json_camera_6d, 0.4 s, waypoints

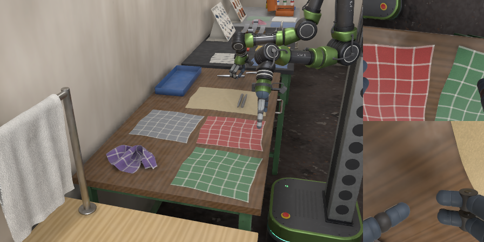R 321 -249 2044, -15 88 46, -68 25 -69, 28, tips 0 -23 130, 12 22 131, -12 22 131. L 308 -19 1366, 3 89 45, -28 44 -85, 126, tips 0 75 145, 12 -74 147, -12 -74 147. Base. Camera 1585, -3 -89 -45
{"right": {"position": [0.321, -0.249, 2.044], "rotation": [0.721, 0.414, -0.556, -0.677, 0.251, -0.692], "gripper": 0.028, "thumb": [0.000, -0.023, 0.130], "index": [0.012, 0.022, 0.131], "middle": [-0.012, 0.022, 0.131]}, "left": {"position": [0.308, -0.019, 1.366], "rotation": [0.960, 0.099, -0.261, -0.278, 0.438, -0.855], "gripper": 0.126, "thumb": [0.000, 0.075, 0.145], "index": [0.012, -0.074, 0.147], "middle": [-0.012, -0.074, 0.147]}, "base": [0.000, 0.000, 0.000]}

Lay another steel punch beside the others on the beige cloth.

{"right": {"position": [0.315, -0.294, 2.151], "rotation": [0.968, 0.120, -0.220, -0.250, 0.426, -0.870], "gripper": 0.028, "thumb": [0.000, -0.023, 0.130], "index": [0.012, 0.022, 0.130], "middle": [-0.012, 0.022, 0.130]}, "left": {"position": [0.308, -0.019, 1.366], "rotation": [0.960, 0.099, -0.261, -0.278, 0.439, -0.855], "gripper": 0.126, "thumb": [0.000, 0.075, 0.145], "index": [0.012, -0.074, 0.147], "middle": [-0.012, -0.074, 0.147]}, "base": [0.000, 0.000, 0.000]}
